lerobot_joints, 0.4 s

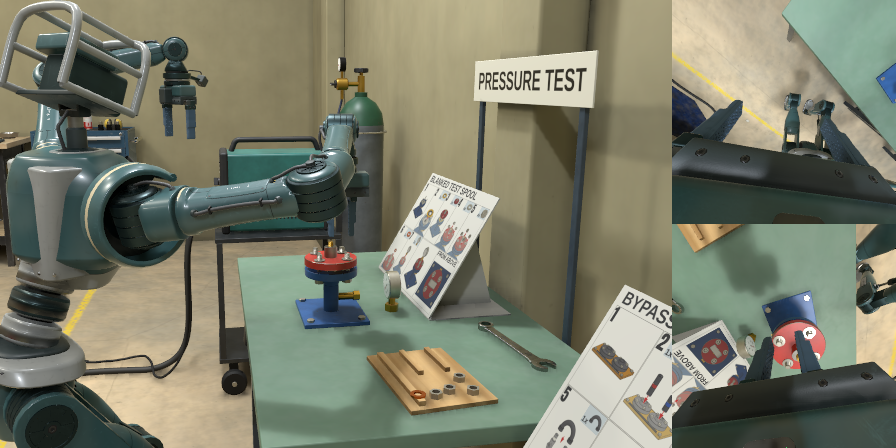R joints 105 54 -86 97 -79 104 -11, 460 -274 205, 1 1 -100, -83 56 0, 30. L joints -16 140 41 89 138 -102 31, 391 284 378, 0 0 -100, 0 -100 0, 110. Torso joints 304. Base. Camera -412 -1280 499, 64 74 -21, 76 -65 0
{"right_j1.pos": 105.2, "right_j2.pos": 53.8, "right_j3.pos": -85.9, "right_j4.pos": 97.4, "right_j5.pos": -78.8, "right_j6.pos": 104.3, "right_j7.pos": -10.6, "right_grip.pos": 28, "left_j1.pos": -16.4, "left_j2.pos": 139.5, "left_j3.pos": 41.5, "left_j4.pos": 89.4, "left_j5.pos": 138.1, "left_j6.pos": -102.0, "left_j7.pos": 30.6, "left_grip.pos": 100, "t1.pos": 303.6, "forward.pos": 0.0, "left.pos": 0.0, "turn_left.pos": 0.0}

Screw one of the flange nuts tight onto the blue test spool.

{"right_j1.pos": 100.3, "right_j2.pos": 68.8, "right_j3.pos": -85.8, "right_j4.pos": 95.9, "right_j5.pos": -84.9, "right_j6.pos": 102.7, "right_j7.pos": -39.2, "right_grip.pos": 28, "left_j1.pos": -16.4, "left_j2.pos": 139.6, "left_j3.pos": 41.5, "left_j4.pos": 89.4, "left_j5.pos": 138.1, "left_j6.pos": -102.0, "left_j7.pos": 30.6, "left_grip.pos": 100, "t1.pos": 303.6, "forward.pos": -0.1, "left.pos": -0.1, "turn_left.pos": 0.0}
